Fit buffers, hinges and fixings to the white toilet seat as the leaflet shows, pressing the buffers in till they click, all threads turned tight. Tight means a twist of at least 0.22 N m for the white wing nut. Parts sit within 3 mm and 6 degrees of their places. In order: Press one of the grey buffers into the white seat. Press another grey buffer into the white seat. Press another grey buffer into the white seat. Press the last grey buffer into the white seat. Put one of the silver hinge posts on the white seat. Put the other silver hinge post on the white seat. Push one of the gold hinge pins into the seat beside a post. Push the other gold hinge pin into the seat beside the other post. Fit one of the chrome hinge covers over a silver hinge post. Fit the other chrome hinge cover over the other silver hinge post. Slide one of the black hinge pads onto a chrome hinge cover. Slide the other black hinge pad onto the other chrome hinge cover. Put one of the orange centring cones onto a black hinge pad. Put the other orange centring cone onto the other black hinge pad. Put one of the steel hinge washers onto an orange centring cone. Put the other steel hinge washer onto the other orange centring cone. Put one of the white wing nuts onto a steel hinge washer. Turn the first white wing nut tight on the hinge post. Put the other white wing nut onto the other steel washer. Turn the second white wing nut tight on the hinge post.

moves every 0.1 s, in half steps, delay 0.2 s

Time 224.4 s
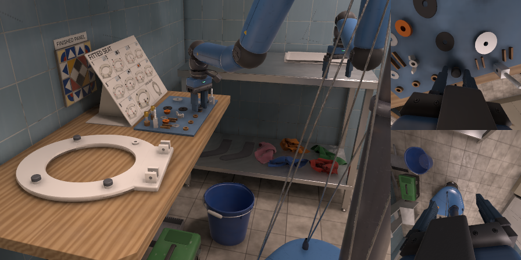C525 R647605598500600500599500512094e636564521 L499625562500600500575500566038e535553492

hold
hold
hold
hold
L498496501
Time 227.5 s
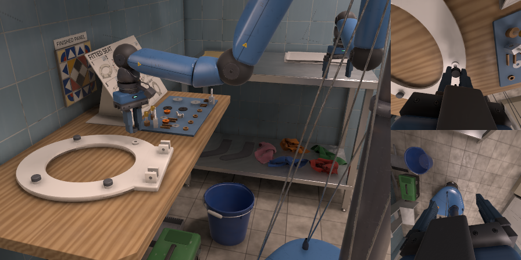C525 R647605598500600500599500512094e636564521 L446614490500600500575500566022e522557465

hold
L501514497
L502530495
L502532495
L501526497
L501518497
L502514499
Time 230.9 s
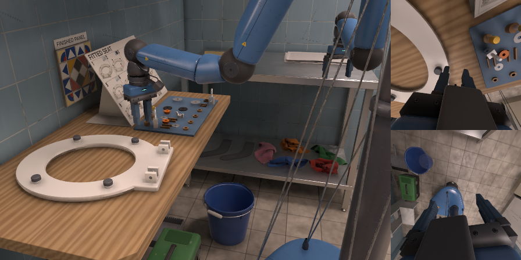C525 R647605598500600500599500512094e636564521 L453610509499600500578500563032e523557471

L523488572502506499500
L515494548
L509498525
L504498511
L502498506
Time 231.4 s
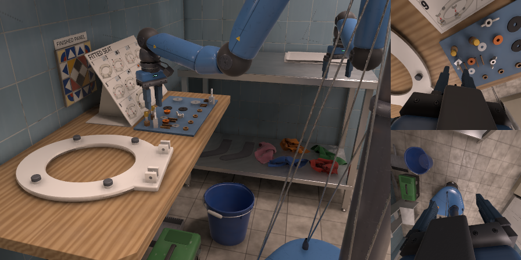C525 R647605598500600500599500512094e636564521 L458607526500600500580500560032e523555478

hold
hold
hold
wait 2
L500522500
L498542501
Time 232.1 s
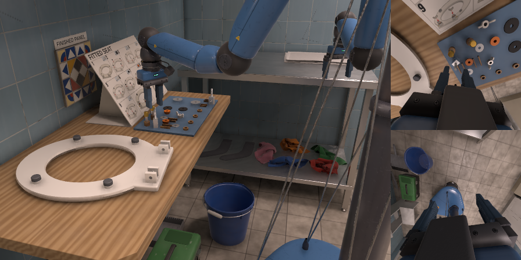C525 R647605598500600500599500512094e636564521 L459607527500600501580500560032e522554478

L498542501
L498530501
L500516500
hold
hold
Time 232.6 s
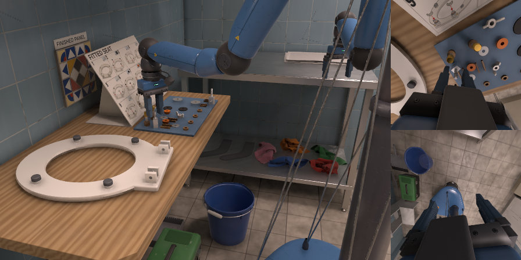C525 R647605598500600500599500512094e636564521 L458616527500600501580500560032e522554478

L502498499500500500468
hold
hold
hold
hold
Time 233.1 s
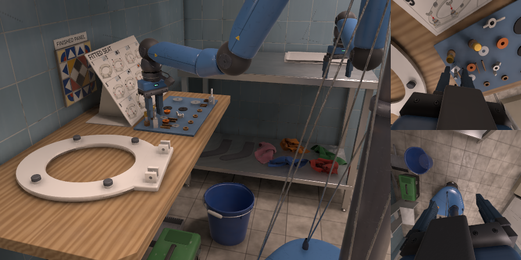C525 R647605598500600500599500512094e636564521 L458616527500600501580500560008e522554478

hold
L499496498
L500478494
L502460487500498500500
L505460466499486503500
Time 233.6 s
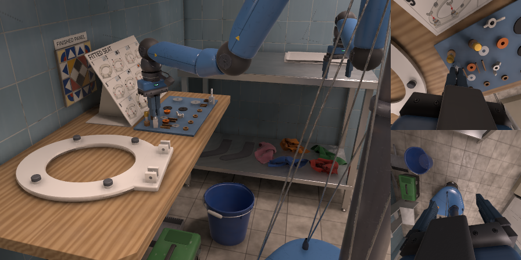C525 R647605598500600500599500512094e636564521 L458614526500600501580500560006e523555478

L506472445499472504500
L507482430500466506500
L507484423500466506500
L509486423499466504500
L509488423499466504500
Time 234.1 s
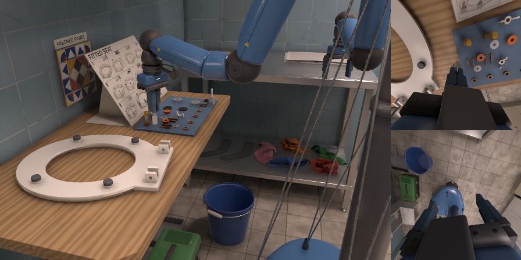C525 R647605598500600500599500512094e636564521 L460606511495600500563503577006e530559469

L509488423498466505500
L509488423498466505500
L509490423500464506500
L509492423500464506500
L509494423498466505500
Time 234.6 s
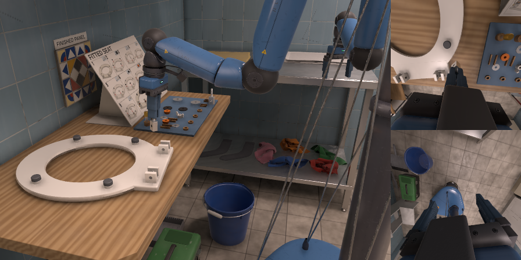C525 R647605598500600500599500512094e636564521 L463603487490599498530505595006e540563460

L509498423498466505500
L509502423499466504500
L509502423499466504500
L507502423498466507500
L509504423498466507500
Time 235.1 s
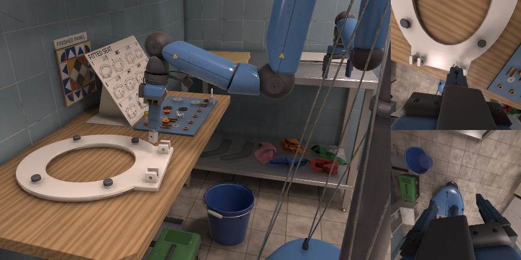C525 R647605598500600500599500512094e636564521 L465603465487599493497506600006e548564455

L511504422500466506500
L509502423500466506500
L509502427499466504500
L507502434498470505500
L505502454499480503500
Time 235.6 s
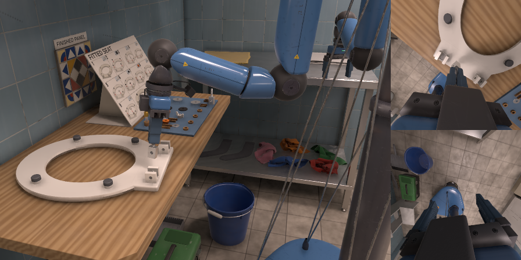C525 R647605598500600500599500512094e636564521 L467604446484598489468505595006e554564453

L503500473498488501500
L502500487498494501500
L502500493500496500500
hold
hold
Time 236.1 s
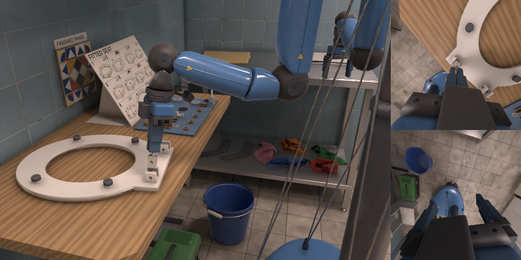C525 R647605598500600500599500512094e636564521 L468604438485598487456505590006e555564453

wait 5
L500502500499502503500
L500506500
L500508500
L500506500
hold
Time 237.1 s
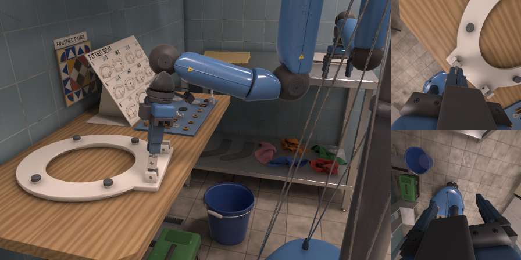C525 R647605598500600500599500512094e636564521 L468605438483598486457505590006e555564453

L499502503
L499504503503502501500
L500504500
L502504499504500499500
hold
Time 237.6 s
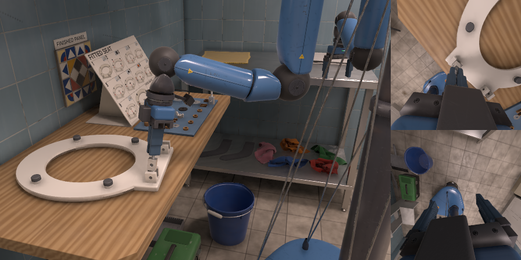C525 R647605598500600500599500512094e636564521 L467607438483598487458505590006e556564453

L500500500500500500500
hold
hold
L499502496512500498500
L499508492523500498500
